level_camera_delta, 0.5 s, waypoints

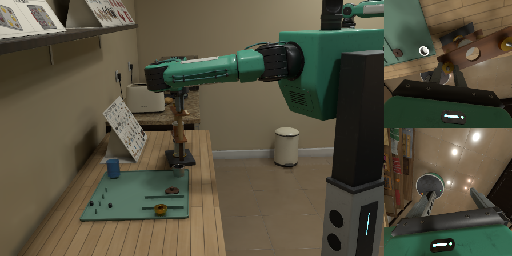R 754 206 1880, 0 100 0, 90 0 44, 110. L -70 417 1737, 0 100 0, 39 0 92, 29. Camera 1555, -1 29 96, 100 3 0

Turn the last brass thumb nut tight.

R500500500500500500500 L501499500500631500491
